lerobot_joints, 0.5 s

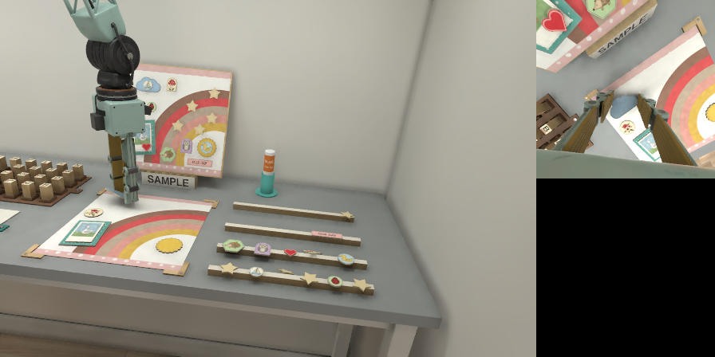R joints 26 38 118 0 24 18, 638 -290 40, 1 0 -100, -69 -72 0, 59. Torso joints 121. Camera -198 -687 464, 92 3 -39, 6 -99 8
{"j1.pos": 25.5, "j2.pos": 38.5, "j3.pos": 117.6, "j4.pos": 0.0, "j5.pos": 23.6, "j6.pos": 18.2, "grip.pos": 34, "t1.pos": 120.6}

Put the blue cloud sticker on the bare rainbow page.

{"j1.pos": 25.4, "j2.pos": 39.6, "j3.pos": 117.7, "j4.pos": -0.1, "j5.pos": 22.4, "j6.pos": 18.3, "grip.pos": 31, "t1.pos": 120.6}
